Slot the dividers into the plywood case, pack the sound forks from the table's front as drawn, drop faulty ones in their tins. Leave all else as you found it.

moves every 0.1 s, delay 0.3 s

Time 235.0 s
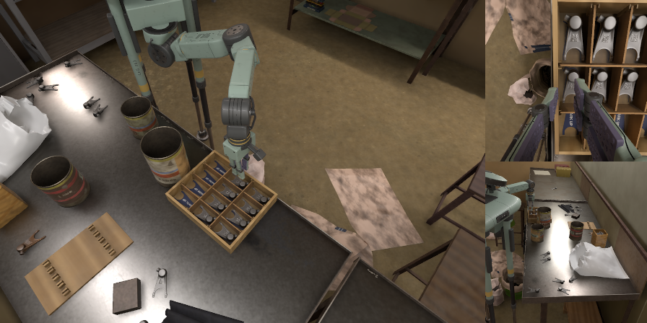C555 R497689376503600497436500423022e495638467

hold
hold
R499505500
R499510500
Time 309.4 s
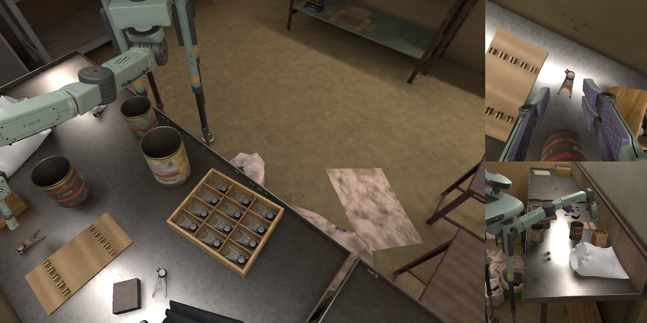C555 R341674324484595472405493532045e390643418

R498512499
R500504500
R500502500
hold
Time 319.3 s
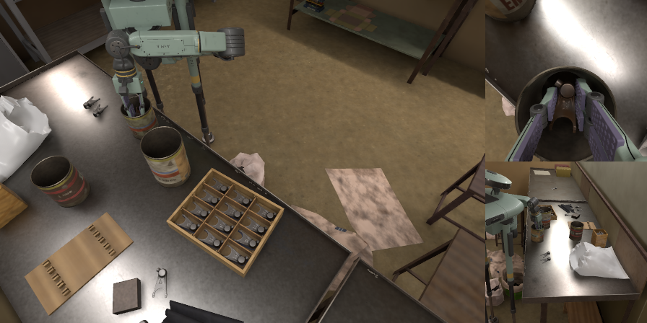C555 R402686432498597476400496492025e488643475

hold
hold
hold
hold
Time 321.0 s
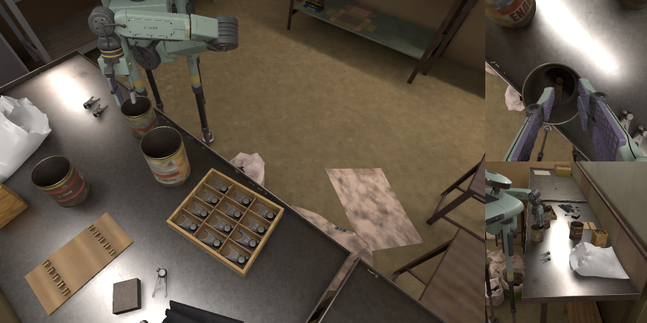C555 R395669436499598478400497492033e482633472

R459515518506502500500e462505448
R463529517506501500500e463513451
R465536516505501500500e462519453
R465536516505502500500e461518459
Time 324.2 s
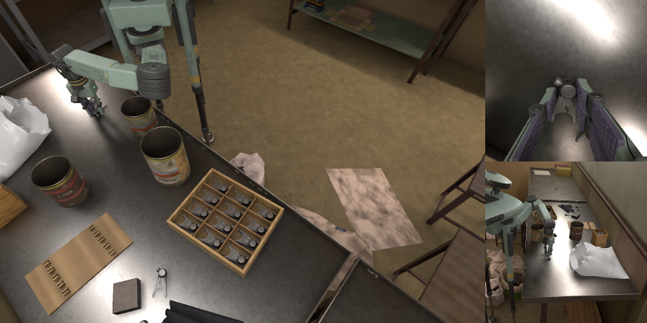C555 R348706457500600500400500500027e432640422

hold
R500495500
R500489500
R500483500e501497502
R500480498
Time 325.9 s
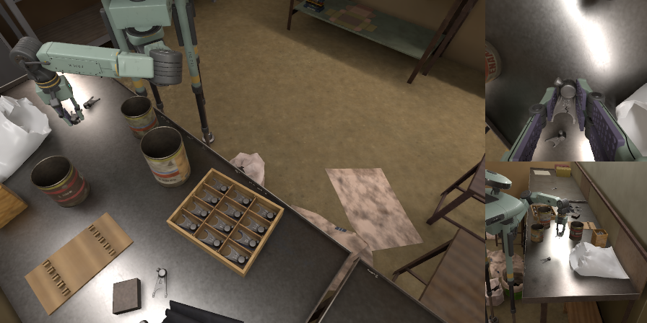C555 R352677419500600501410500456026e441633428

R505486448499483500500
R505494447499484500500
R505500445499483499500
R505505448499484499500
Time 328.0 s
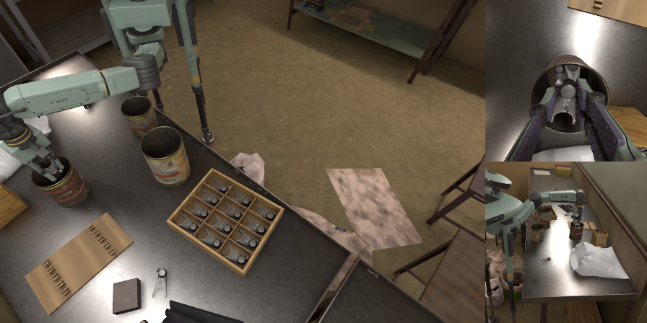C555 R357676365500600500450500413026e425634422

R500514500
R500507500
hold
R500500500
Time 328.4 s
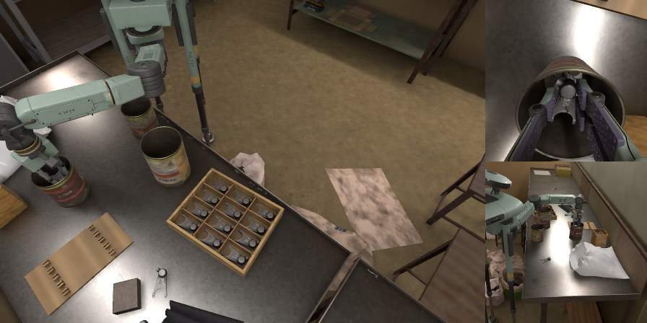C555 R357685365500600500450500413026e427639421

R500500500
hold
R500500500500500500510
R500500500500500500508
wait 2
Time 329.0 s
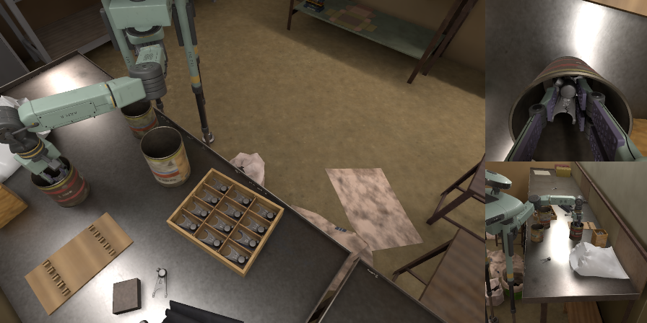C555 R357687365500600500450500413026e427639421

hold
hold
hold
R500493500
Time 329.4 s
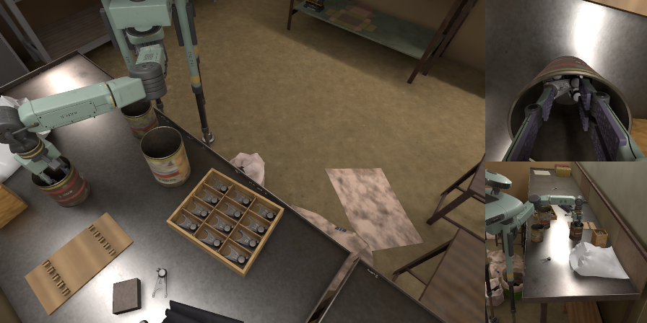C555 R357687365500600500450500413034e427640421

R500485500
R500477501
R500471500
R500466500
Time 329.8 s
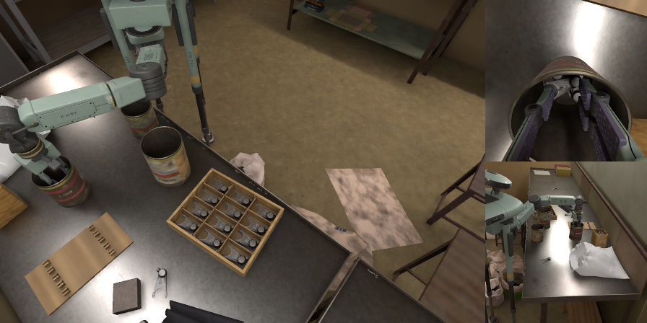C555 R357687365500600500450500413034e427639421

R499465502500501500500
R497476513500504500500
R495488527500508500500
R492493540500513500500
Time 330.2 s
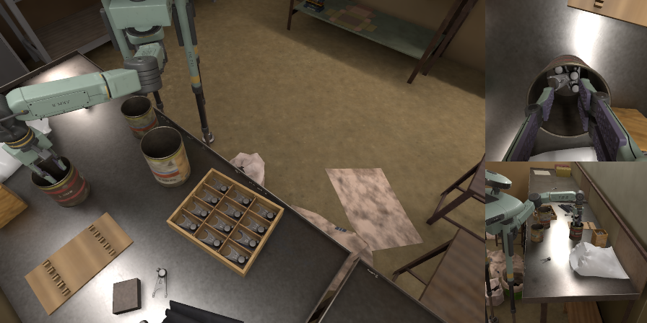C555 R357674365500600500450500413034e424634422

R489493548500516500511
R488492553501517499500
R489493554501518499500
R489500553501518500500e509501503
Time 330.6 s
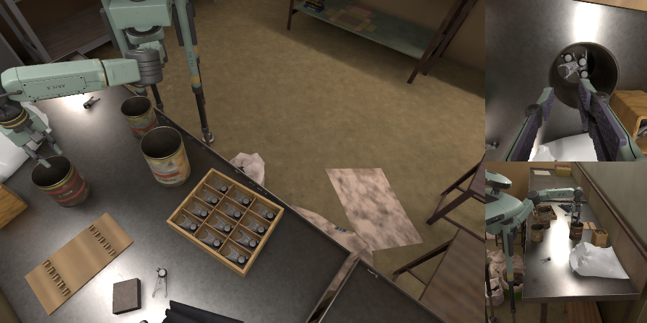C555 R355667376500600500440499420034e427629425

R489509553501518500500
R489517551501518500500
R489521551501518500500
R489523550501518500500
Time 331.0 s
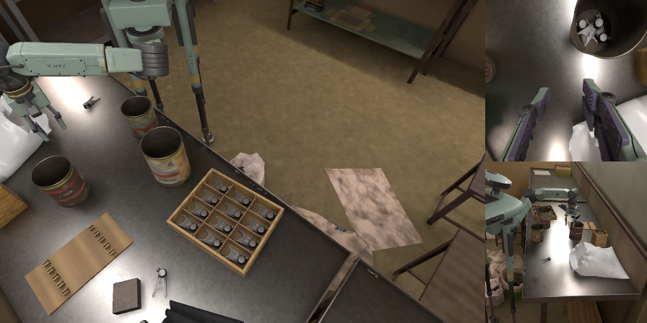C555 R350665399500600499421500438045e432627428

R489524550501518500500e496511492
R489524551502518500500
R489523549502517500500
R489524551501518500500
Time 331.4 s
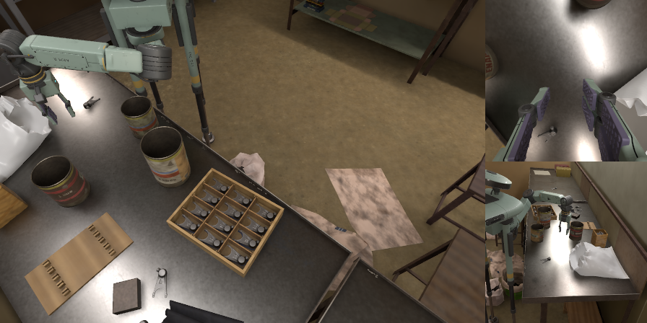C555 R346673421500600499408500461045e434629428

R489523549501518501500e477518486
R489523549501518501500e470526482
R489522548501517500500e467517486
R490519542501515500500e469506493
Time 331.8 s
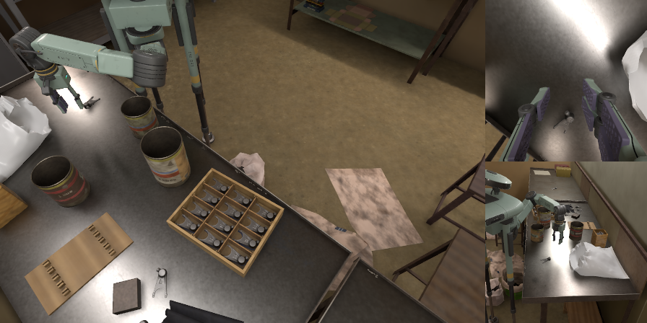C555 R341683443501600499401501487045e429632424

R493515534500512500500e475502496
R496510521500507500500
R497505511501504500500
hold
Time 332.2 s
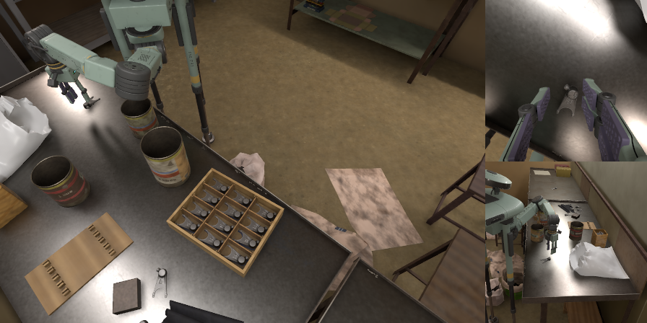C555 R336693465500600500401500514045e412638419

R500500501
R500500500
hold
R500501500
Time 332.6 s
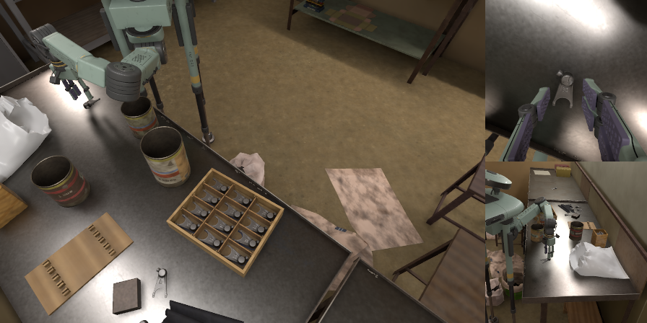C555 R335695469501600500402501520045e410638418

R500506500
R500511500
R500516500500499500500
R500518500
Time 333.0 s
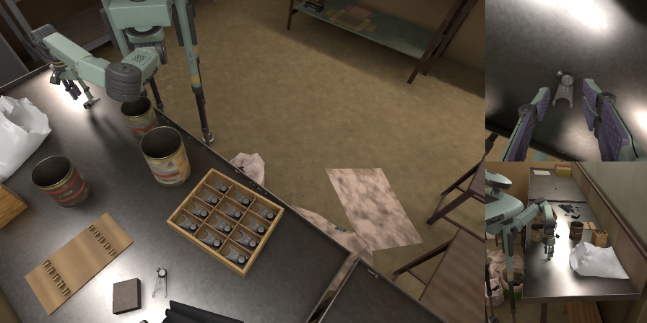C555 R335696469500600500402500520045e410639418

R501517500
R500513500
R500509500
R500506500
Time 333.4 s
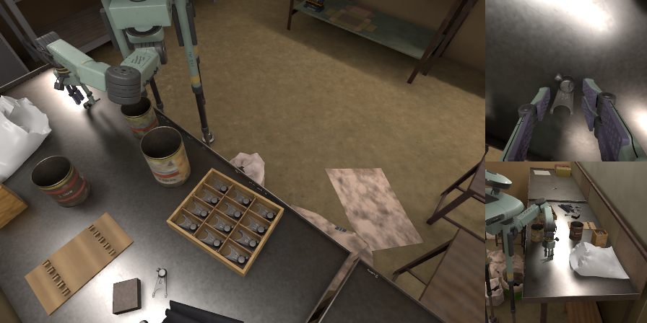C555 R335703469500600500402500519045e409641418

hold
hold
R500500500500500500464
hold
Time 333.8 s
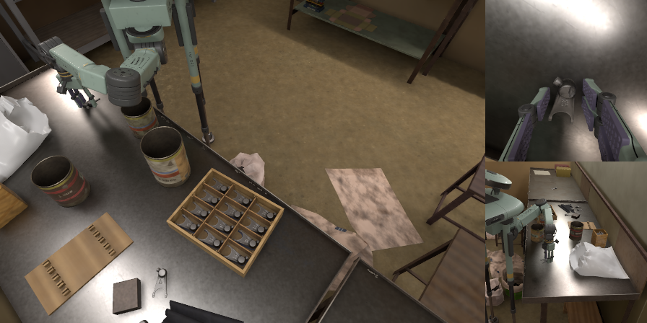C555 R335706469500600500402500519045e409642417

hold
hold
hold
hold
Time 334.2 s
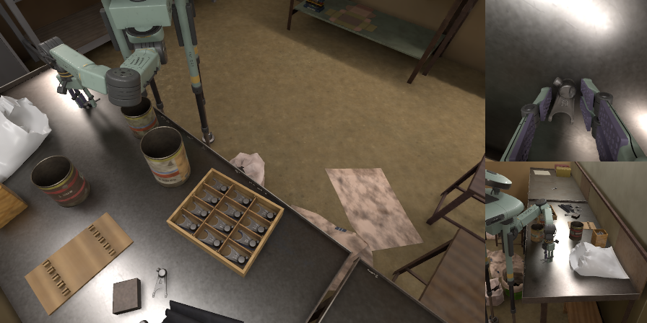C555 R335707469500600500402500519037e409642417

hold
hold
hold
hold
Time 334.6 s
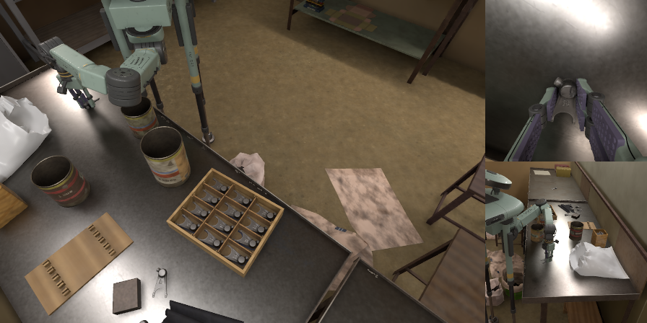C555 R335707469500600500402500519027e409642417

R500494500
R500489500
R500483500e502496501
R501479499e503494502
R505477492e511495502
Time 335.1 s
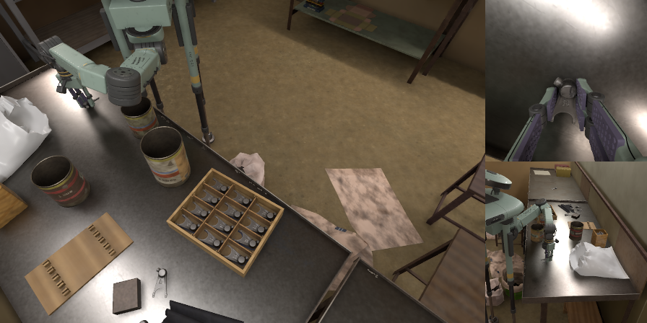C555 R336705469500600500402500519026e409642417

R510477485e520498502
R518475476e532502503
R525473468e540503506
R529473464e544506507
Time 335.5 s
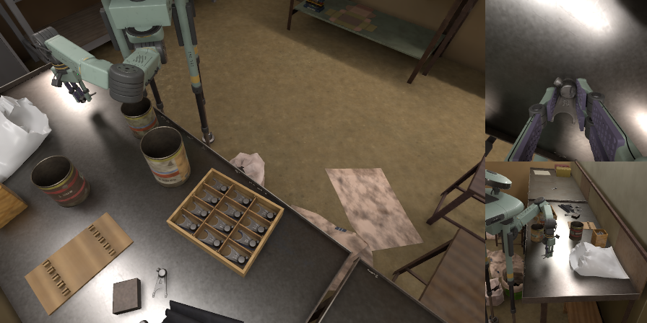C555 R337696467500600500402500519026e412640418

R531475464e542505510
R532476462e545493518
R531476463e541491520
R531476463e537489522
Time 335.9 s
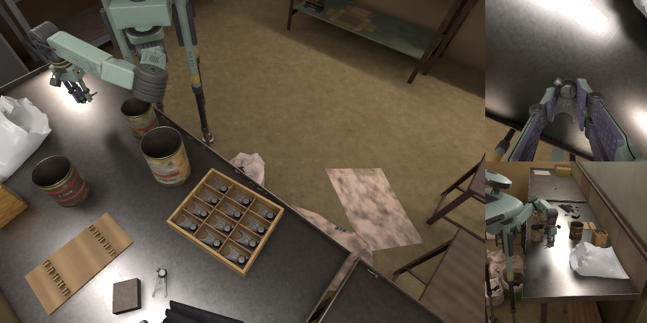C555 R348684453500600501402499519026e428641420

R531477463e533490522
R532475462e528492520
R532476463e525488523
R532478464e521489521
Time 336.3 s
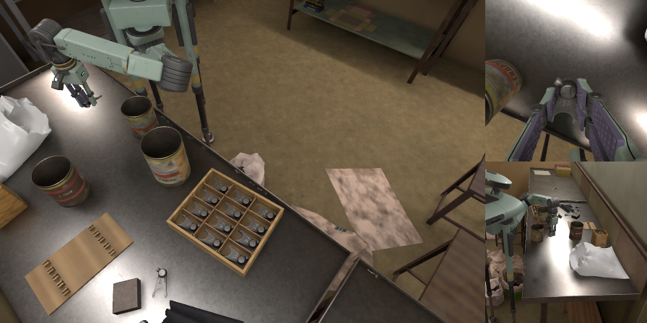C555 R362674437500600501402500519026e446639428

R535479464e520490521
R538482466499500500500e519490522
R541484467
R543488470e517497519
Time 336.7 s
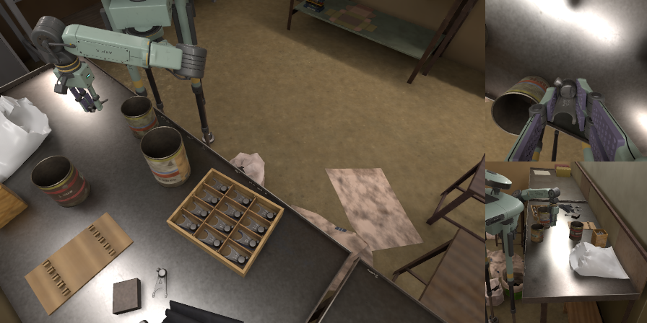C555 R376664421500600501402500519026e457635438

R545492472e517494522
R545494473
R545497473e512499516
R546501472e510496516
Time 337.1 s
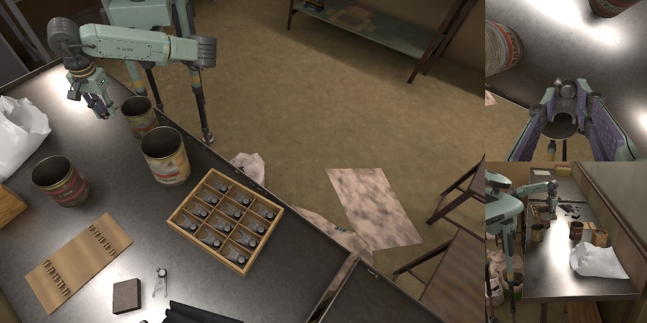C555 R394657407500600501402500519026e466632446

R546502473e508500511
R544503473
R543504474
R537504477e503502502
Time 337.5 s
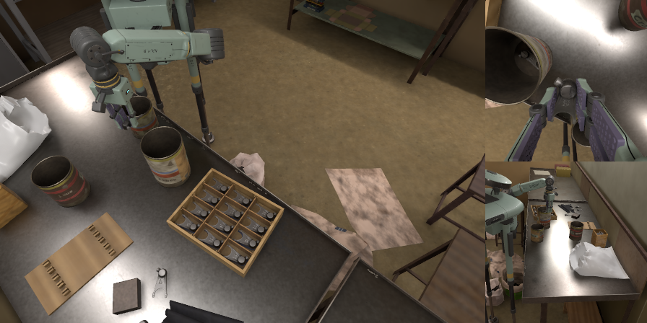C555 R414656395499600501402499519026e471631454

R528504482e500493505
R518502488e499492505
R509501494
R504500497
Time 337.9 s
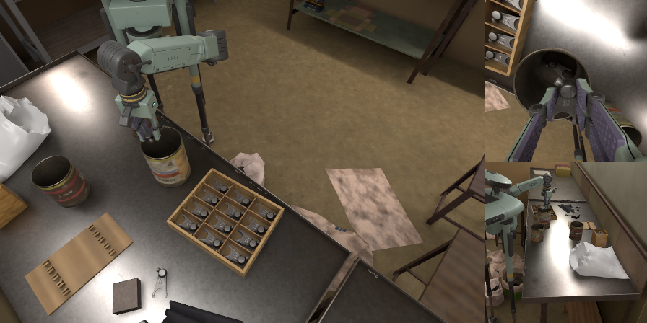C555 R432658384499600501402499519026e474633455

hold
hold
hold
hold
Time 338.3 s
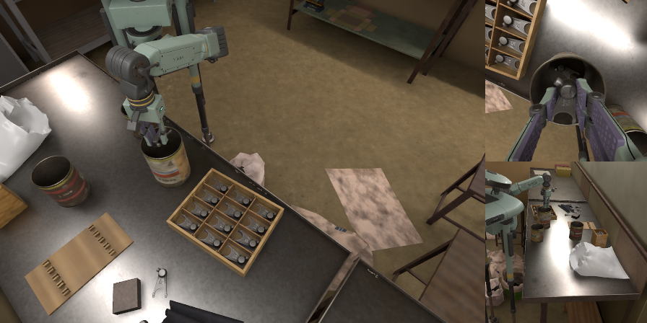C555 R436658382500600500402500519026e473632457

R501507499
R502514499
R502521499
R501525500
R501528500
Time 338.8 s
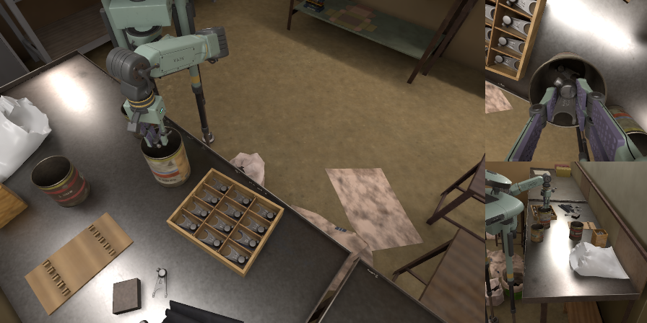C555 R436660382500600500402500519026e474632457

R500527500
R500526500
R500523500
R500517500
